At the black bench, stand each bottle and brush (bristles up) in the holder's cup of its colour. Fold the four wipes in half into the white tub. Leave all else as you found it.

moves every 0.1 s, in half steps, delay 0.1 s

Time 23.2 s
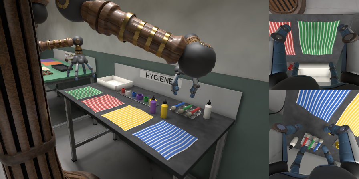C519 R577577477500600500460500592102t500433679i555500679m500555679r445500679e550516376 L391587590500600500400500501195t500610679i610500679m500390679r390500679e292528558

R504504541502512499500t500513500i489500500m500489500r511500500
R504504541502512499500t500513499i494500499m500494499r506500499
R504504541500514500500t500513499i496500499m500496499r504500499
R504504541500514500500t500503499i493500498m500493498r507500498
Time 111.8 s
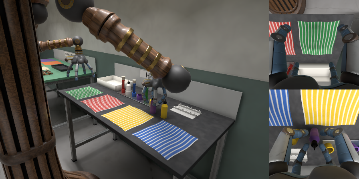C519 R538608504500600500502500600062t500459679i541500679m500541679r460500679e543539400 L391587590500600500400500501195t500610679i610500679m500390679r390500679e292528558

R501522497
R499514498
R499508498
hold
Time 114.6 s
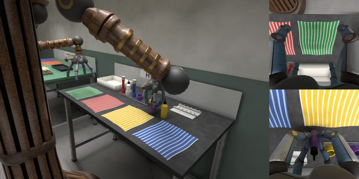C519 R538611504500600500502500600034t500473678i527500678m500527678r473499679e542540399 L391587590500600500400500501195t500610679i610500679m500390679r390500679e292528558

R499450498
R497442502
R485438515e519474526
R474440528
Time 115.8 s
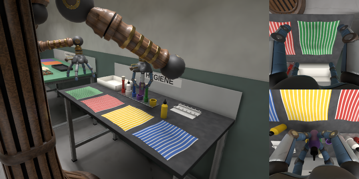C519 R517588529500600500502500600034t500473678i527500678m500527678r473499679e545532427 L391587590500600500400500501195t500610679i610500679m500390679r390500679e292528558

R451484557e485484572
R455484559
R474486565
R495488569
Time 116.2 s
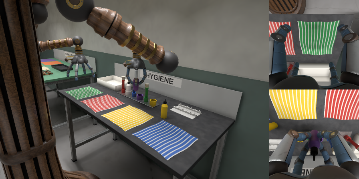C519 R507585543500600500502500600034t500473678i527500678m500527678r473499679e541530443 L391587590500600500400500501195t500610679i610500679m500390679r390500679e292528558

R522490568
R541498562
R545514548e493478536
R538528536
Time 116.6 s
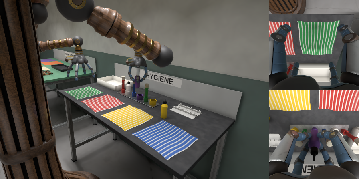C519 R511584556500600499502501600034t500473678i527500678m500527678r473499679e538525456 L391587590500600500400500501195t500610679i610500679m500390679r390500679e292528558

R525540520
R514546508
R506544499
R503538496
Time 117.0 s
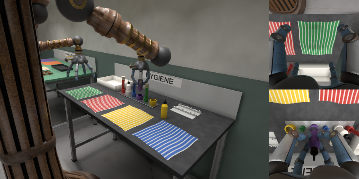C519 R517594563499600500502500600034t500473678i527500678m500527678r473499679e536525460 L391587590500600500400500501195t500610679i610500679m500390679r390500679e292528558

R500532496
R500528496
R501520497
R501512497
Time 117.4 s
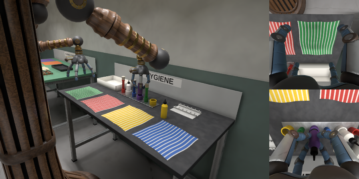C519 R517601562500600500502500600034t500473678i527500678m500527678r473499679e534529459 L391587590500600500400500501195t500610679i610500679m500390679r390500679e292528558

hold
hold
hold
R498500497
R498502497i490499496m501489495r512501494
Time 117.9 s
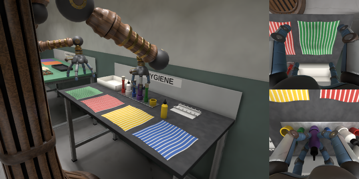C519 R517602562500600500502500600034t500473678i527500678m500527678r473499679e534530459 L391587590500600500400500501195t500610679i610500679m500390679r390500679e292528558

R498504497
R498506497e499496507
R498508497
R501506497
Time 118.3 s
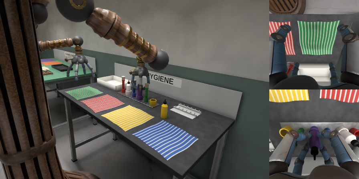C519 R517604562500600500502500600034t500473678i528500679m501527678r474500678e533530459 L391587590500600500400500501195t500610679i610500679m500390679r390500679e292528558

R501508497
R500508496
R500506496
R501502497
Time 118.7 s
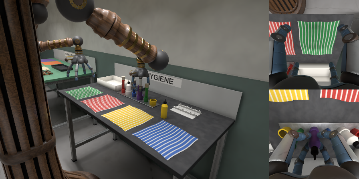C519 R517606562500600500502500600034t500473678i528500679m501527678r474500678e533530459 L391587590500600500400500501195t500610679i610500679m500390679r390500679e292528558

hold
Ri489500495m499489495
R498498497
hold
hold
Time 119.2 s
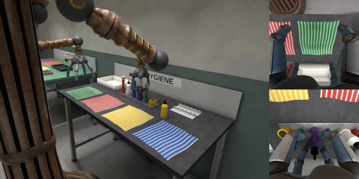C519 R517606562500600500502500600034t500473678i528500679m501527678r474500678e533531458 L391587590500600500400500501195t500610679i610500679m500390679r390500679e292528558

R502502499
R502506499
R501508497
R501512497
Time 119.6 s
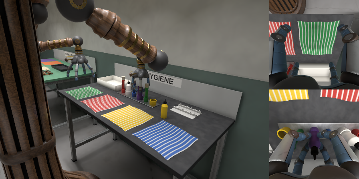C519 R517607562500600500502500600034t500473678i528500679m501527678r474500678e533531459 L391587590500600500400500501195t500610679i610500679m500390679r390500679e292528558

R501514497
R501514497
R501510497
R498506497
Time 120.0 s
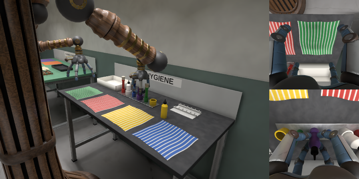C519 R517611562500600500502500600034t500473678i528500679m501527678r474500678e532532459 L391587590500600500400500501195t500610679i610500679m500390679r390500679e292528558

R498502497
hold
hold
Rt500504499i494500498m499494498r506500498
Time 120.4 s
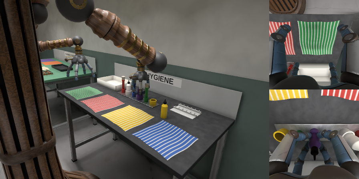C519 R517612562500600500502500600034t500473678i528500679m501527678r474500678e531533459 L391587590500600500400500501195t500610679i610500679m500390679r390500679e292528558

Rt500501500i499500500m500499500r501500500
Rt500499500i501500500m500501500r499500500
Rt500498499i502500499m500501499r499500499
Rt500498499i502500499m500502499r498500499
Rt500497500i503500500m500503500r498500500
Rt500492500i508500500m500508500r491500500
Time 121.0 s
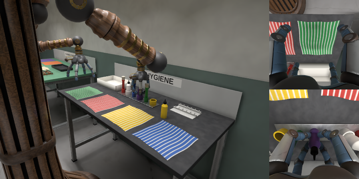C519 R517612562500600500502500600039t500471678i530500678m501529678r471499678e531533459 L391587590500600500400500501195t500610679i610500679m500390679r390500679e292528558

hold
Rt500495500i505500500
hold
Rr499501500
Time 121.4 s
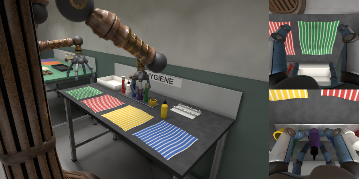C519 R517612562500600500502500600053t500463678i537500678m501536678r464499678e531533459 L391587590500600500400500501195t500610679i610500679m500390679r390500679e292528558

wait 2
R501490497t500497500i503500500m499504500r497500500
R501480497
R501468497
R498458497
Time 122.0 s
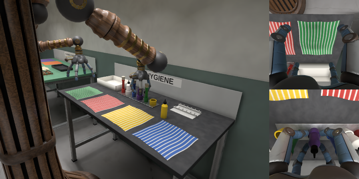C519 R517610562500600500502500600060t500460678i540500678m500540678r461500678e532532459 L391587590500600500400500501195t500610679i610500679m500390679r390500679e292528558

R499446498e514472508
R501436497
R503426496
R499420494
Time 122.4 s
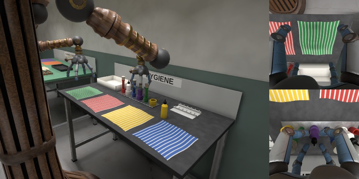C519 R517599562500600501502499600062t500459678i540500678m500541678r460500679e535528459 L391587590500600500400500501195t500610679i610500679m500390679r390500679e292528558

R503420480
R509426463e525472484
R515448441
R520472425
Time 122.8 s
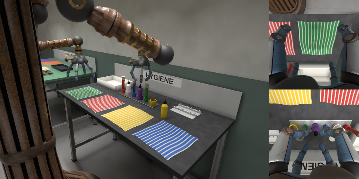C519 R518582559500600501502499600062t500459678i540500678m500541678r460500679e540522456 L391587590500600500400500501195t500610679i610500679m500390679r390500679e292528558

R521490418
R521498415e532494430
R524502416e538476428
R529502415e528486427
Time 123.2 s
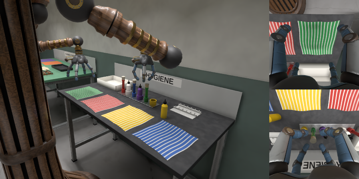C519 R522578542500600501502499600062t500459678i540500678m500541678r460500679e546523441 L391587590500600500400500501195t500610679i610500679m500390679r390500679e292528558

R532504418e516502427
R539504421
R545502425
R548502425
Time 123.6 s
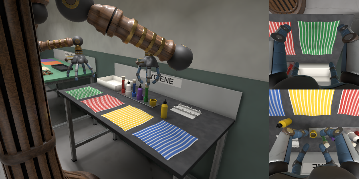C519 R529579525500600501502499600062t500459678i540500678m500541678r460500679e551522423 L391587590500600500400500501195t500610679i610500679m500390679r390500679e292528558

R549502427e508496432
R550502429
R550500429
R548502430
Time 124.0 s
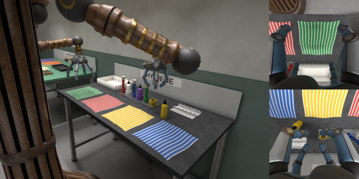C519 R539579511500600501502499600062t500459678i540500678m500541678r460500679e552523406 L391587590500600500400500501195t500610679i610500679m500390679r390500679e292528558

R546510431e495496434
R546522435
R538544449
R523564464
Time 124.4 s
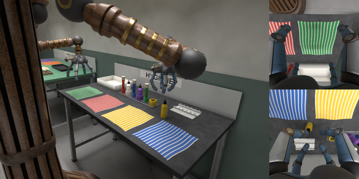C519 R551582494500600501502499600062t500459678i540500678m500541678r460500679e551523390 L391587590500600500400500501195t500610679i610500679m500390679r390500679e292528558

R511570483
R503570494e487524501
R499564498
R499556498
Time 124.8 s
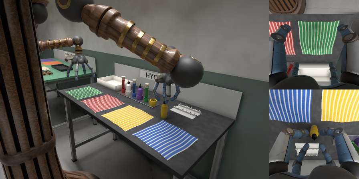C519 R554597490499600500502500600062t500459678i540500678m500541678r460500679e547529385 L391587590500600500400500501195t500610679i610500679m500390679r390500679e292528558

R496548497
R498542497
R499534498
R499528498
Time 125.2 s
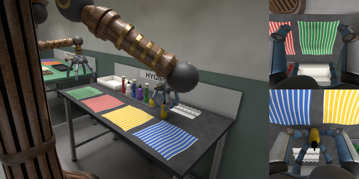C519 R554609490500600500502500600062t500459678i540500678m500541678r460500679e544533386 L391587590500600500400500501195t500610679i610500679m500390679r390500679e292528558

R499520498
R499514498
hold
hold
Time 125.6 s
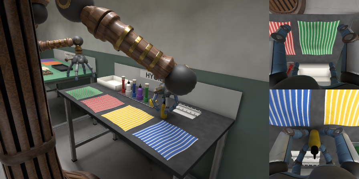C519 R554614490500600500502500600062t500459678i540500678m500541678r460500679e543536386 L391587590500600500400500501195t500610679i610500679m500390679r390500679e292528558

hold
Rt500504500i496500500m500496500r504500500
hold
Rt500504500i496500500m500496500r504500500
Rt500504500i496500500m500496500r504500500
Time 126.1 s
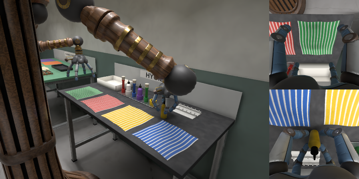C519 R554614490500600500502500600056t500462678i538500678m500538678r462500679e542536386 L391587590500600500400500501195t500610679i610500679m500390679r390500679e292528558

Rt500504500i496500500m500496500r504500500
Rt500504500i496500500m500496500r504500500
Rt500504500i496500500m500496500r504500500
Rt500504500i496500500m500496500r504500500
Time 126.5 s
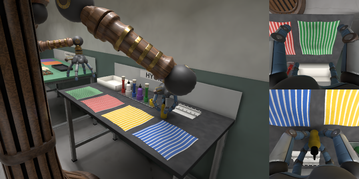C519 R554614490500600500502500600047t500467678i533500679m500534678r467500679e542536386 L391587590500600500400500501195t500610679i610500679m500390679r390500679e292528558

Rt500504500i496500500m500496500r505500500
Rt500504500i496500500m500496500r505500500
Rt500504500i496500500m500496500r505500500
Rt500499500i501500500m500499500r501500500
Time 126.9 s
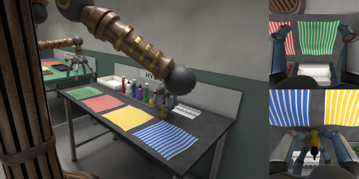C519 R554614490500600500502500600039t500472679i529500679m500530679r471500679e542536386 L391587590500600500400500501195t500610679i610500679m500390679r390500679e292528558

Rt500502499i496500498m500496498r504500498
Rt500505497i491500496m500491496r509500496
Rt500508496i488500494m500489494r512500494
Rm500489495
Ri489500495
Rm500490496r510500495
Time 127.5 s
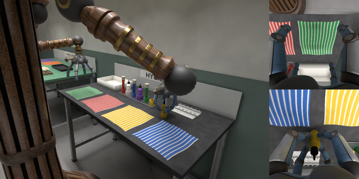C519 R554614490500600500502500600034t500473678i527500678m500527678r474500678e542536386 L391587590500600500400500501195t500610679i610500679m500390679r390500679e292528558

hold
hold
R499490498
R499482498
R501472497e511484503
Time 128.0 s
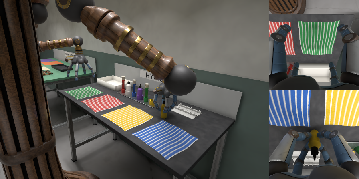C519 R554614490500600500502500600035t500473678i527500678m500528678r474500678e543536386 L391587590500600500400500501195t500610679i610500679m500390679r390500679e292528558

R501464497e514480504
R499454498
R497446499
R496438509
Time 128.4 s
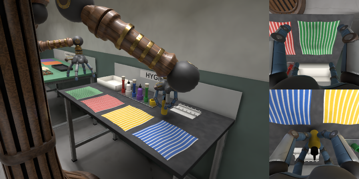C519 R554607490500600500502500600035t500473678i527500678m500528678r474500678e545532385 L391587590500600500400500501195t500610679i610500679m500390679r390500679e292528558

R493438524
R488452544
R484470557e518484565
R481484565e517486571
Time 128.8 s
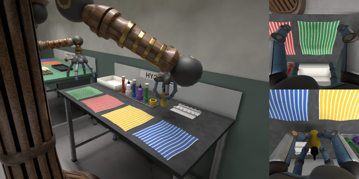C519 R553594495500600501502499600034t500473678i527500678m500528678r474500678e548528391 L391587590500600500400500501195t500610679i610500679m500390679r390500679e292528558

R481490568
R480494566
R480494566
R480494566i490499496m501490495
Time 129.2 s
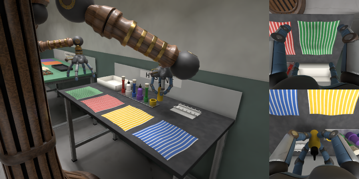C519 R549591511500600500502500600034t500473678i527500678m500528678r474500678e551526406 L391587590500600500400500501195t500610679i610500679m500390679r390500679e292528558

R480494566
R482494563e497488568
R482496558e497486564
R485498552
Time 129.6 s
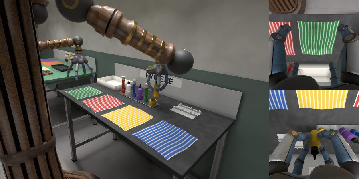C519 R544590526500600500502500600034t500473678i528499678m500527678r474500678e550525422 L391587590500600500400500501195t500610679i610500679m500390679r390500679e292528558

R488506544
R491518530
R495530516
R498532505
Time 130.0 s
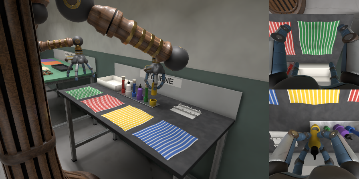C519 R542593536500600500502500600034t500473678i528499678m500527678r474500678e548524432 L391587590500600500400500501195t500610679i610500679m500390679r390500679e292528558

R499530498
R500526496
R501520497
R499512498
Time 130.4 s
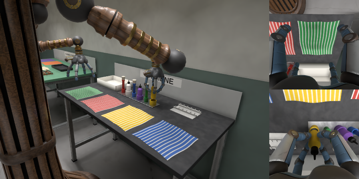C519 R541600537500600500502500600034t500473678i528499678m500527678r474500678e546527432 L391587590500600500400500501195t500610679i610500679m500390679r390500679e292528558

R499508498
R500504496
R500500496i489500495m499491496r510499496
hold
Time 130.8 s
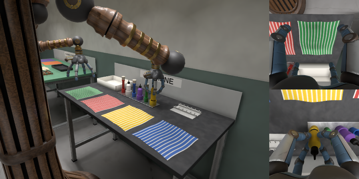C519 R541602537500600500502500600034t500473678i528499678m500527678r474500678e546529432 L391587590500600500400500501195t500610679i610500679m500390679r390500679e292528558

hold
R501500497
R500502496
R500504496
